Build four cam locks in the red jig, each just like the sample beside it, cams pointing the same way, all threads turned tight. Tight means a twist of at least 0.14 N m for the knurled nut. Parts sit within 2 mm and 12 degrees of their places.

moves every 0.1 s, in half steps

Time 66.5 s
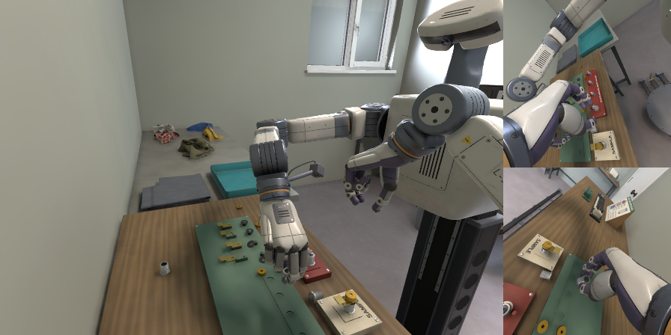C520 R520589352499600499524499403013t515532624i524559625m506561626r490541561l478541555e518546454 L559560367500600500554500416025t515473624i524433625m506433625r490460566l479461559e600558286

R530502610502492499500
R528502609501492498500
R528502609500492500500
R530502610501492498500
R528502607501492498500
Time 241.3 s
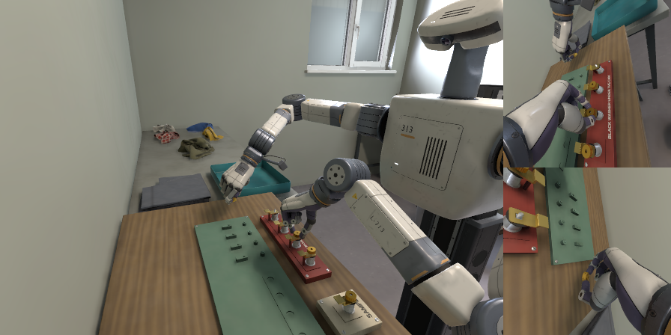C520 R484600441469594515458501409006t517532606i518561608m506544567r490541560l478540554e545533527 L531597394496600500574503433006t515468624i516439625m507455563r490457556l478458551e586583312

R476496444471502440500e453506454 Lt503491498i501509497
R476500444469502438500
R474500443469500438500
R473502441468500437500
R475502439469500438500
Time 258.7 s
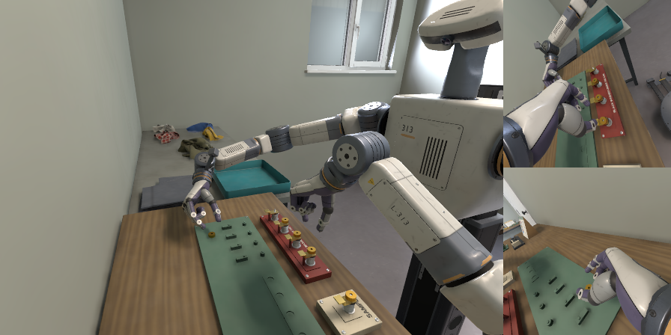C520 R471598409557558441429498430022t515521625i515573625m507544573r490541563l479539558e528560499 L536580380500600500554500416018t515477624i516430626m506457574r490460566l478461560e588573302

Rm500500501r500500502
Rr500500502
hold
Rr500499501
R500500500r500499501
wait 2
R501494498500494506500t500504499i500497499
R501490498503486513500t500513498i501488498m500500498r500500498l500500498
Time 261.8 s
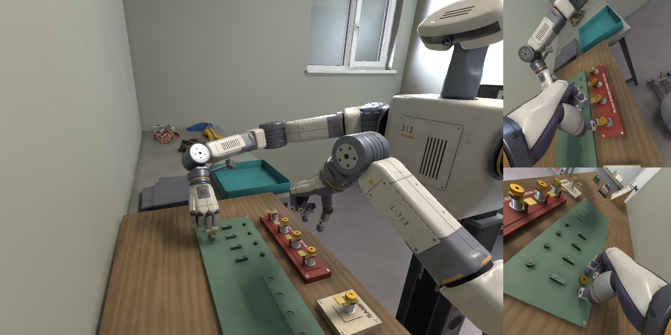C520 R472607408502600497533496406018t515524624i515569625m506543575r490540566l478539559e521553484 L536580380500600500554500416018t515477624i516430626m506457574r490460566l478461560e588573302

R500506500
Rt500505500i500496500
R500506500t500505500i500496500
Ri500496500
Rt500505500i500496500
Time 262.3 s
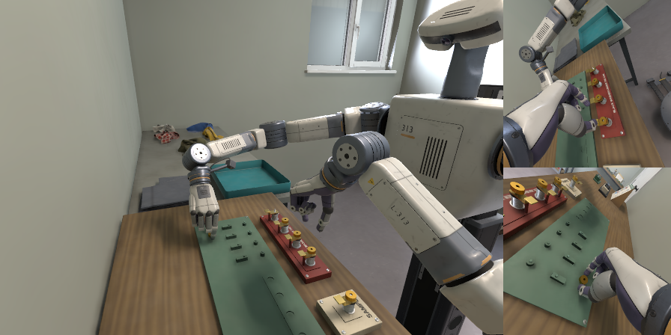C520 R472607409500600497533497406010t515529625i515564625m506543574r490540566l478539559e521553485 L536580380500600500554500416018t515477624i516430626m506457574r490460566l478461560e588573302

Rt500505500i501496500
R501504498t500503500
R501496498t500505499i500496499m500500499r500500499
R501484498t501509497i501492497m500500497r500500497l501500497
R500458500t501509497
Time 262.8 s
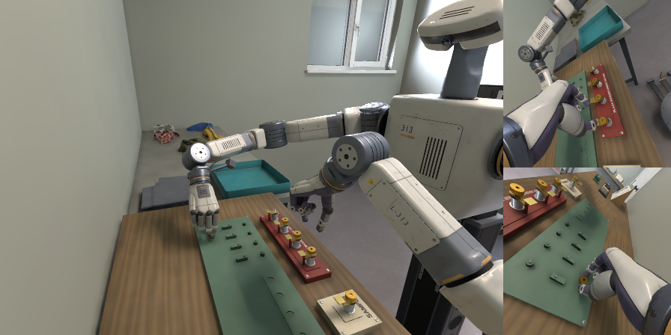C520 R472606408501600497534497406007t515531625i515561625m507543573r490540565l479539559e521552485 L536580380500600500554500416018t515477624i516430626m506457574r490460566l478461560e588574302

R505434504498498499500t501510497i501491497m500500497r500500497
R528426512498490499500i501492498m500500497r500500497l501500497
R554434521500482500500m500500497r500500497
R578460532500474500500m500500497r500500497e516480556
R595484541501466498500m500500497r500500497l500500498
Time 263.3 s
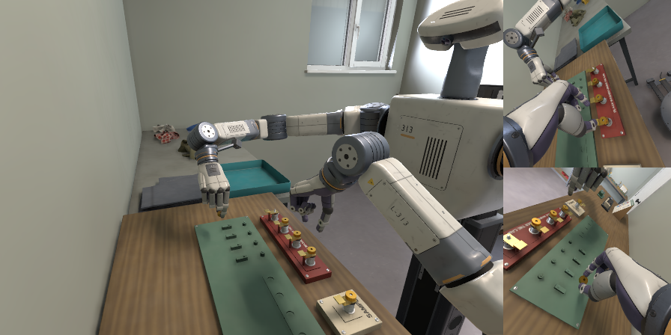C520 R481591412501600496544496410006t515531624i516561625m507544569r490540560l479539555e523547493 L536580380500600500554500416018t515477624i516430626m506457574r490460566l478461560e588573302

R604500543501462498500
R604502543501462498500m500500497r500501498l500501498
R605502541501464498500e527496553
R605502541501468498500t502509498m500500497r499501499
R593504538501476498500
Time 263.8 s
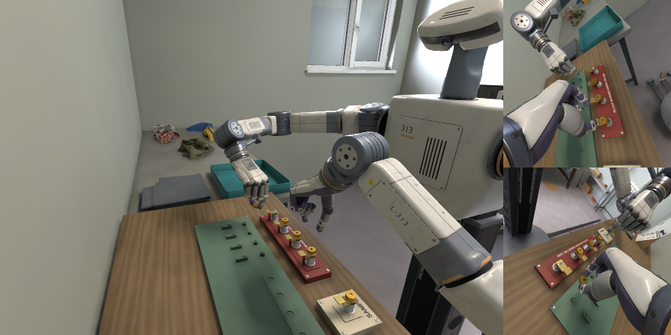C520 R507591423502600497569497427006t515531624i516561625m507544565r490541558l479540552e530546508 L536580380500600500554500416018t515477624i516430626m506457574r490460566l478461560e588574302

R580508533501484498500m500501498r500501499l500501499
R552514521
R526518509
R507514504r499501499l500501499
hold
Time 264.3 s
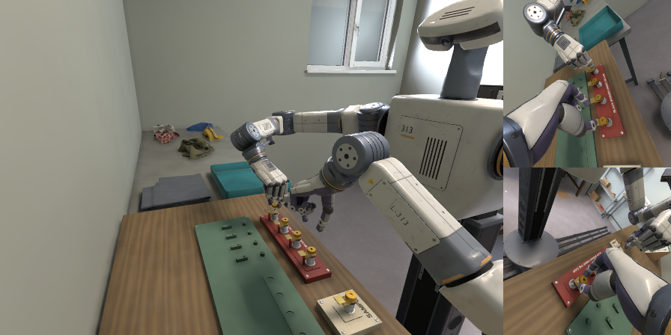C520 R519594428503600497574496432007t515531624i516561625m507545563r490542557l478541551e534547514 L536580380500600500554500416018t515477624i516430626m506457574r490460566l478461560e588574302

hold
hold
hold
R501506498
R501510496498500501500
R501512496
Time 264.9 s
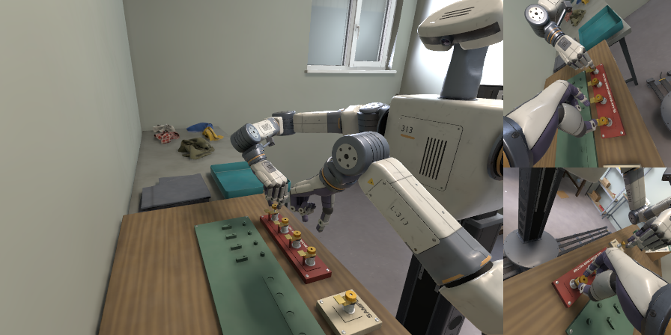C520 R519595427503600497574496432007t515531624i516561625m507545563r490542556l478542551e534548514 L536580380500600500554500416018t515477624i516430626m506457574r490460566l478461560e588574302

R500508500
R500508500
R500508500
R500508500
R500506500
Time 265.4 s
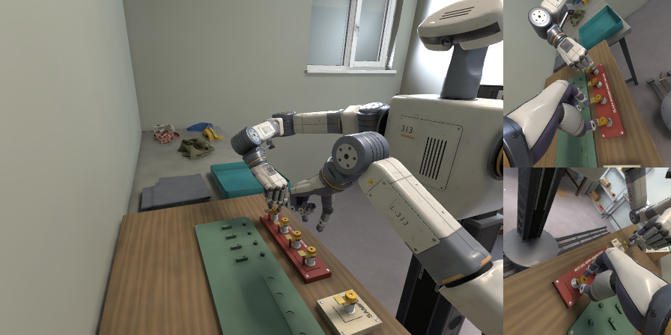C520 R519597427502600496574496432007t515531624i516561625m507545563r490542556l478542551e535549515 L536580380500600500554500416018t515477624i516430626m506457574r490460566l478461560e588574302

R500504500
hold
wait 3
Rt501505499i501496499
R500502500500502500500t500501500i500499500
R500494500t500498500i500502500
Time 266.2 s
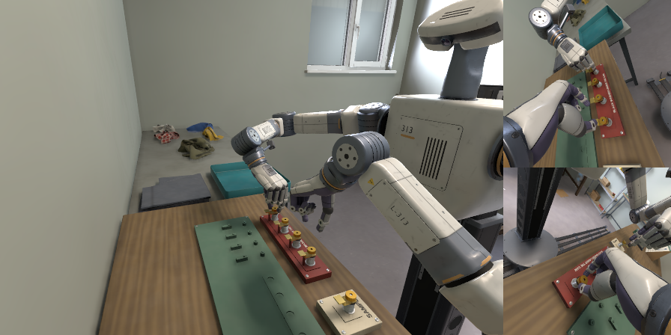C520 R519597427502600496573496432008t515531625i516562626m507545563r490542556l478542551e535549515 L536580380500600500554500416018t515477624i516430626m506457574r490460566l478461560e588574302

R498486499500500500500t500496500i499504500
R494482498500500500500t500495500i499505500
R488482497500506500500i500504500m500500502r500499501l500499501
R485490494502522501500t500498500r501497503
R483496493504538501500i500501500m500499507r500499506l501498505
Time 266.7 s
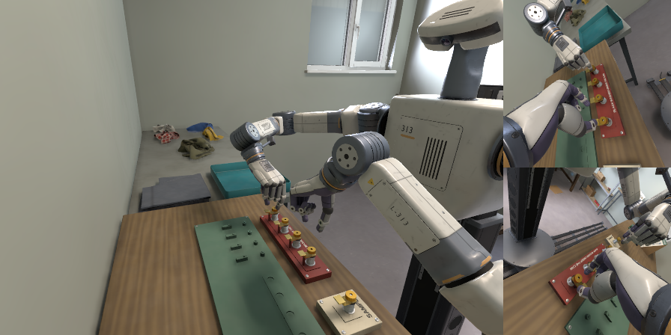C520 R517593426502600497566497425015t515526625i515567625m507545565r490540558l478541552e535548515 L536580380500600500554500416018t515477624i516430626m506457574r490460566l478461560e588574302

R485502496506546502500m499500506r500500505l501499504e515488521
R487506496506544502500r500500504l501499506e515488521
R490512497504530501500m500501503r500500502e509492513
R492518498502514501500m500500502r500500502l500499503
R494522498m500500502r500500502
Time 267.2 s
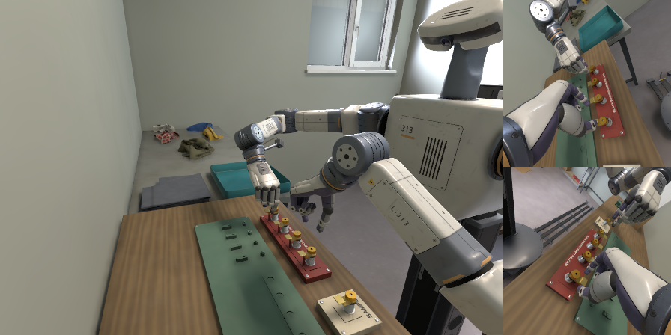C520 R514596426500600500545500410016t515526625i515568626m506544571r490540564l479539559e537546518 L536580380500600500554500416018t515477624i516430626m506457574r490460566l478461560e588574302

R498520499m500500502r500500502l500500501
R500514500r500500502
hold
Rm500499501
hold
Rm500499501
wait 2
R500500500499502502500t500506500i500495500
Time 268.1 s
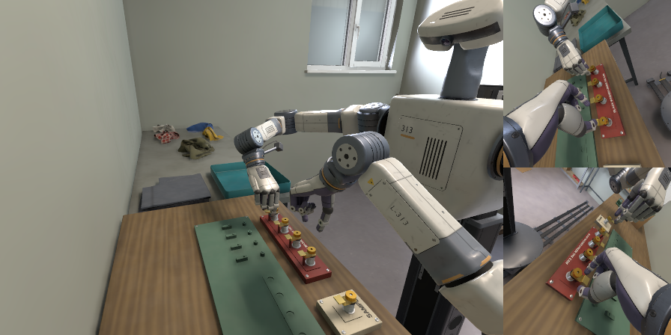C520 R514598426500600500545500411015t515526625i515568626m507543574r490540566l479539559e537547518 L536580380500600500554500416018t515477624i516430626m506457574r490460566l478461560e588574302

hold
Ri500494500
Rt500505500i501494500
Rt500505500i501494500
Rt500502499i500497499
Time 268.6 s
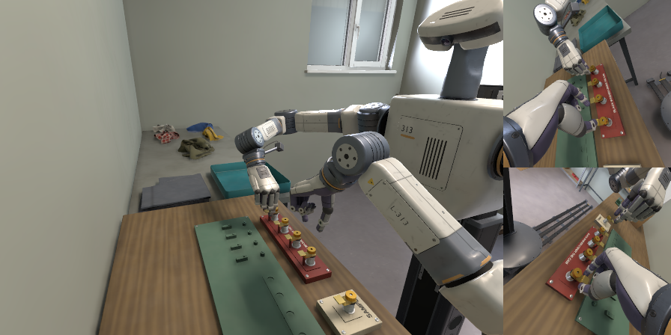C520 R514598426499600500544500410006t515532625i516562626m507543574r490540566l479539559e537547518 L536580380500600500554500416018t515477624i516430626m506457574r490460566l478461560e588574302

Rt501505498i501494498m500500498r500501498l500500498
R502500499501500502500m500500497r500500497
R505500497513506512500t500508498i501492498m500500497r500500497l501500497
R507498496525512521500m500500497r500500497
R508498492533514530500m500500497r500500497l501501498
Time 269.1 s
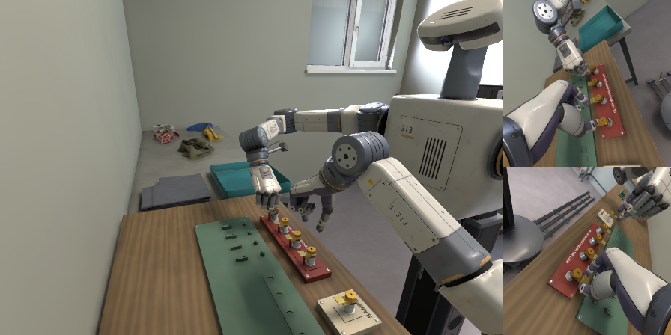C520 R514598426492599508540511409005t515532624i515561626m507543571r490540563l479539556e536546517 L536580380500600500554500416018t515477624i516430626m506457574r490460566l478461560e588574302

R508498492533514532500
R507498496517510528500t501507499m500500497r500501498l500501498
R506498502502506523500
R502500507495510517500
R496500507495512509500t502507498i501494498r500501499
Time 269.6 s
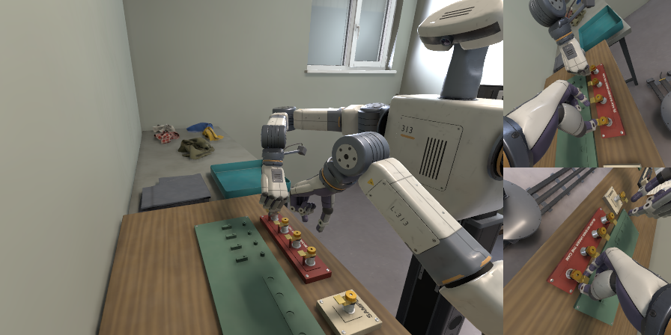C520 R515598425472593522526530408005t514532625i515560626m507544567r490541560l479541554e535543516 L536580380500600500554500416018t515477624i516430626m506457574r490460566l478461560e588574302

R495502503499492504500t502506498
R496502499502472501500m500500501r499500500
R496500501500494500500i501494499l500500501
R496500505494524498500t500506499r500500501
R499500504493518494500
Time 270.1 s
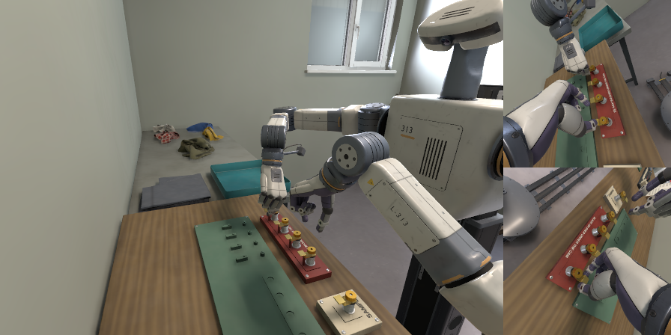C520 R514598426471594521526528408006t516532625i515561626m507544568r490541560l478541555e536544517 L536580380500600500554500416018t515477624i516430626m506457574r490460566l478461560e588574302

R504500499494494490500
R503500497498486493500
hold
hold
hold
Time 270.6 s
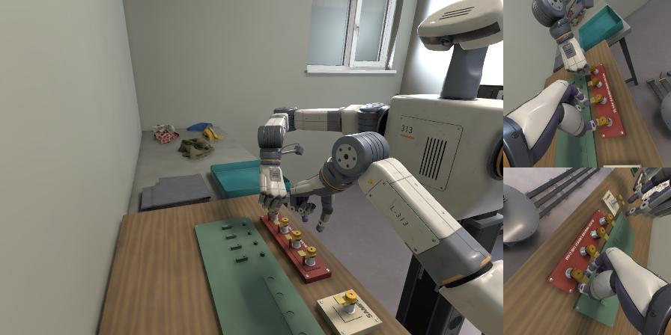C520 R514598426475595517530525408006t516532625i516561626m507544568r490542560l478541555e536544517 L536580380500600500554500416018t515477624i516430626m506457574r490460566l478461560e588574302

hold
hold
Rt500505499i501496499
R500500500500502500500t500502500i500499500
Rt500499500i500501500
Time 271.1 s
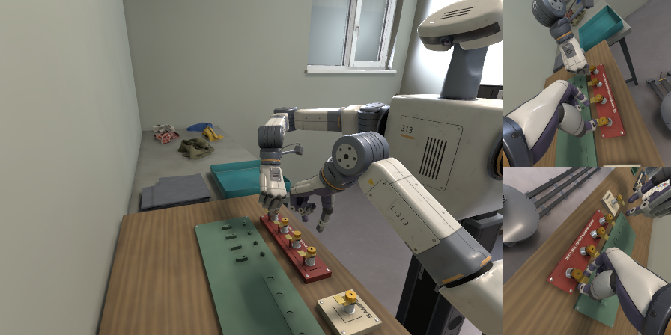C520 R514598426475595518530525408006t515531625i516561626m507544568r490542560l478541555e536544517 L536580380500600500554500416018t515477624i516430626m506457574r490460566l478461560e588574302

R500500500500500500500t500497500i499503500
Rt500495500i499505500
Rt500493499i499508499m500500502r500500502l500500502
Rt500496499i500505499l500498503
Rt500499499i500502499m499501503
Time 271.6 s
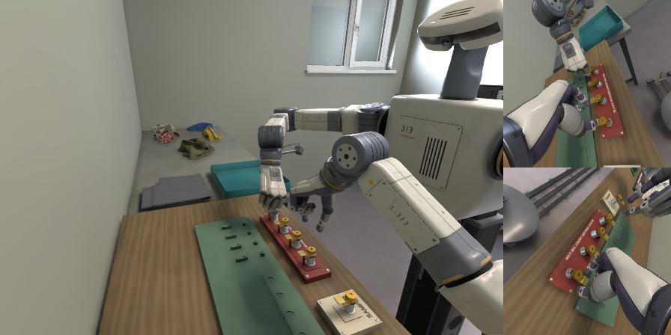C520 R514598426475595518530525408016t515525625i515568626m507544569r490542562l478540556e536544517 L536580380500600500554500416018t515477624i516430626m506457574r490460566l478461560e588574302

Rt500501500m499500502r500500502l501499503
R500496500m500500502 L496502505500496500500t500497499i500503499r500500499
R500490500m500500502r500500502e499486502 L493506517500486500500t501491498i501509498m500500498r500499498l500500498
R502480501m500500502e501486504 L488512534500472500500t500496499i500504499m500499500r500500499l501500500
R501472502m500500502r500499501 L483518547500456500500t501491498i501509498m500500498r500500498l501500498
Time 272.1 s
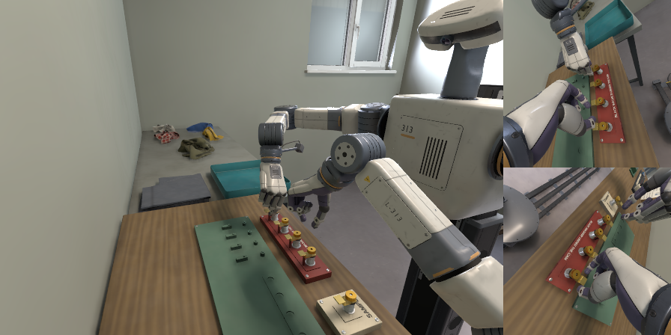C520 R515595426475595518530525408016t515526625i515569625m506544573r490541565l479539559e536542517 L534582385500600500565500424009t515471623i516436624m506456573r490460565l479461559e586574304

R503470503499492496500m500500502r500499501 L481528553500450500500t500504501i499495501m500500501r500500501l500500501
R503476503498482491500 L482538551499454502500m500500501
R503484503496466484500r500499501 L487548540499466502500t499506502
R505490505494452478500 L492554523
R509494507493442473500 L495550509500494500500
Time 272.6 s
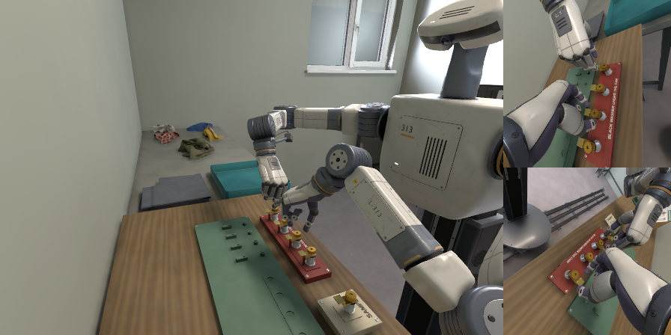C520 R516591427483598509555517418016t515526625i515569625m506544574r490540566l479539559e535542517 L531593394500600499584500446015t515475624i515432625m506456574r490460566l478461560e582580313

R509496507491438471500 L498538501
R509502507491442473500 L500524500
R507508506494454478500
R507514504497470487500
R507522504500486494500e496506493
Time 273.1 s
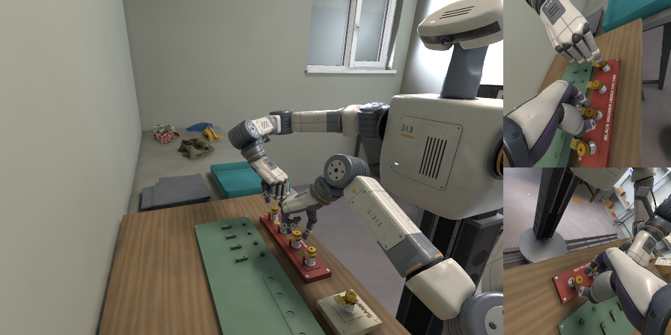C520 R519592428500600500584500446016t515526625i515569625m506544574r490540566l479539559e531546510 L531597394500600499584500446016t515475624i515432625m506456574r490460566l478461560e584583314

R505526504e500502500
R502526501
R500520500
R500512500
hold
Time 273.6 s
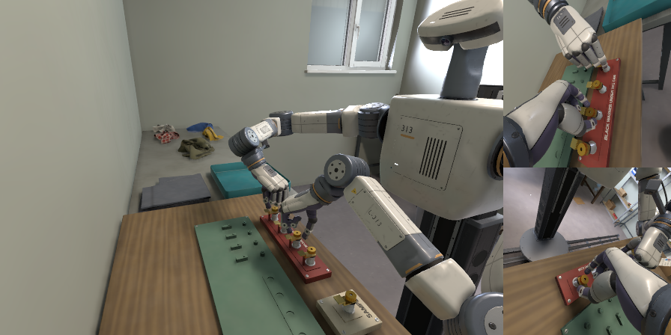C520 R519597428500600500584500446016t515526625i515569625m506544574r490540566l479539559e531547510 L531597394500600499584500446016t515475624i515432625m506456574r490460566l478461560e584583313

R500500500
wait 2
Rt500505500i500495500 Lt500494500i500504500
R501500498500502500500 L499500502500502500500
Rt500505500i500495500 Lt500494500
R500500500500510500500t499505500i500495500 L499500502500510500500t500495500i500504500
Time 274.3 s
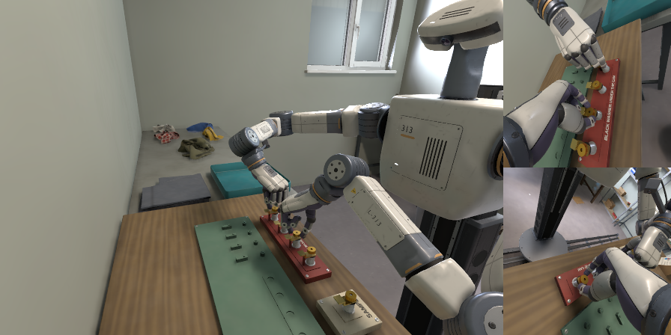C520 R519597428500600500584500445009t515530625i515564625m506544574r490540566l479539559e531547510 L531597395500600499584500445008t515469625i516435625m506456574r490460566l478461560e584583314

R500500500500544500500t500505500i501495500 L502500501500544500500t500495500i500504500
R500500500500584500500t500502499i500498499 L500500500500584500500t500500499i500504500
R499500502500610500500t501506498i501494498m500500499r500501499l500500499 L501500498500608500500t500496499i500503499
R499500502499616502500t502509497i501492497m500500497r500500497l500500497e563480571 L500500500501614498500t500492497i501507497m500500497r500500497l501500498
R500500500498608501500l501500497 L500500500501608498500t500491497
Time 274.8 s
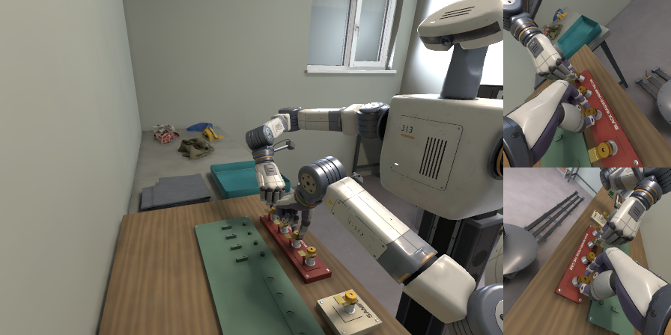C520 R519597428500600501521501402005t515532624i516562625m506544572r490540564l479539558e542545523 L531597395500600499522499402005t516467624i515437625m506456573r490460564l479461559e582577311

R502500501498598501500i501492498m500500497r500500497 L500500500502600499500t500491498i502508498m500500497r500500497l501500497
R502500501498592499500m500500497r500500497l501501497 L500498500502592501500i501508498m500500497r500500497
R502500501500588500500m500500497 L500498500500588500500t500492498m500500497r500500497l501500498
R501500498500582500500m500500497r500500497l500500498 L500500500500582500500m500500497r500500497l500500498
R499498498498554501500m500500497r500500497l500500498 L500498500500554500500e469474531
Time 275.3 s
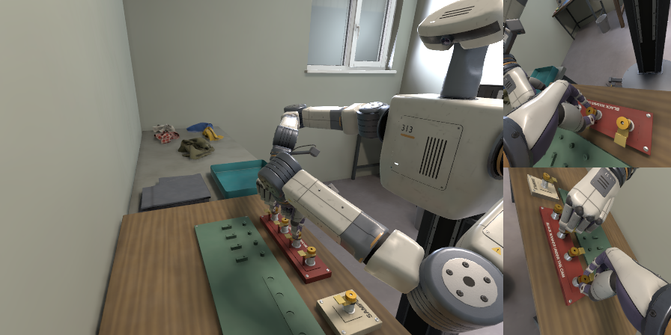C520 R519597428500600501449501414005t515532624i516561625m507544568r491540560l479540554e549543530 L531597395500600500449500414005t516466624i515437625m507456568r490460560l479461555e571571321

R499498498498524501500 L500498500500524500500m500500497r500500497l500500498
Rm500500497r499501498l500501498
Lm500500497r500499498l500499498
R500500500t503508498i501493498m500500497r500501498
Rr500501499l500501499 Lt499492498m500500498
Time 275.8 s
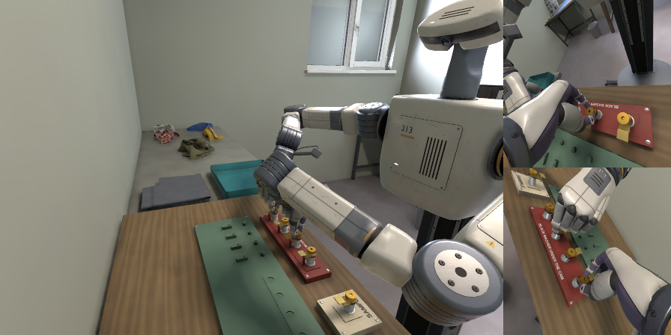C520 R519597428500600500445500417006t515532624i516561625m507544564r490541557l479541552e549544530 L531597395500600500444500417005t515466624i515437625m507456564r490459558l479460552e570569322

Rt501504499i500497499m500500499 L500500500500498500500t500496499i501504499m500500499
R500500500500496500500t499500500i500501500m500500502r500500501l500500501 L500500500500496500500t500501500i500499500m500500501r500501500l500501501
R500500500500476500500t499498500i500502500m500500502l500499501 L502500501500476500500t500502500i500497500
R500500500500444500500t500497500i500503500 L502500501500444500500t500503500i500497500
R500500500500422500500 L501502498500420500500
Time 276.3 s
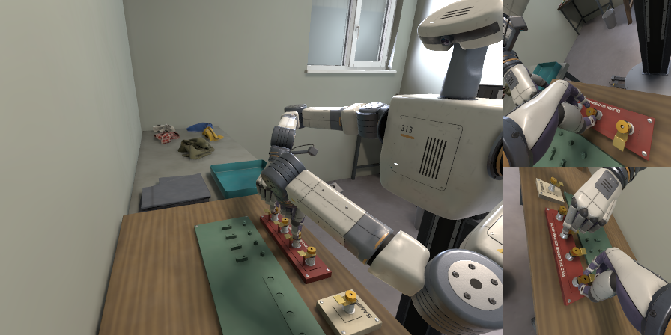C520 R519597428500600500467500406010t514530624i516564625m507544565r490541558l478540552e549543530 L531597395500600499467499406009t515469625i515434625m507456565r491460558l478461553e572570319

R500500500500412500500 L501500498500412500500i500501500
R500500500500408500500t500499500m500499503r500500502l501499502 L500500500500408500500
R500500500500404500500m500498504r500500504l501499504 L500500500499406502500t500502500m500500501r500500501
R500500500500394500500i499501500m500498504r500499503l500499503 L500502500501396502500i499500500m500501504r500500503l501500502
R501498498500386500500m500499504 L500500500502388501500i500499500m500501505r500501504l501501503
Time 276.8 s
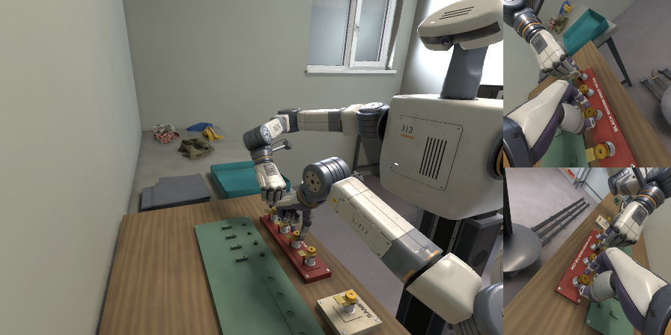C520 R519597428500600500548500412010t515528624i515566625m507542569r490540561l479539556e541546522 L531597395499600499548499413011t515472625i515435625m507457567r491460560l479461554e582575309

R501498498500382500500m500500502r500500502l500500502 L500500500502382501500m500500504r500500506l500500505
R500500500500390500500m500500502r500500502e440512415 L500500500502390501500m499499504r499499504
R499500502500430500500m500501502 L499498502501430502500m499499503r499499503
R500500500502470501500r500500502l500500502 L499498502500470500500r500500502l500500501
Rr500500502 Lm500500502l501500501
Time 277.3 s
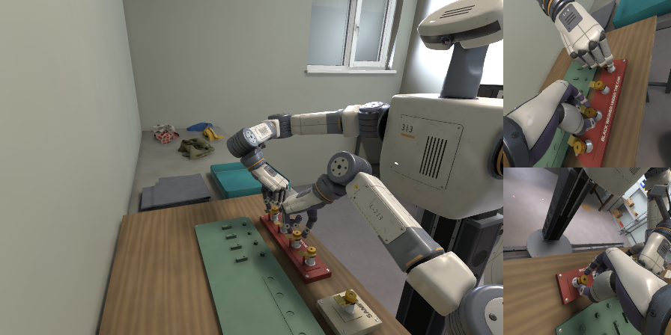C520 R519597428500600500590500457011t515528624i515566625m507542572r490540564l478539558e530549508 L531597395500600500590500457012t515472624i516434625m506456572r490460565l478461559e582579312

Rm499501502 Lr500500501
Rt500501500i500499500r500500502l501500501 Lt500498500m500500502
R500500500500502500500t501505500i501495500 Lt500495500i500504500
R499500502500504500500 L501502498500504500500t500495500
R499502502500510500500t500504500i500495500 L501502498500510500500t500495500i500504500
R500502500500518500500t500500499i500499500 L499500498500518500500t500500499i500504500
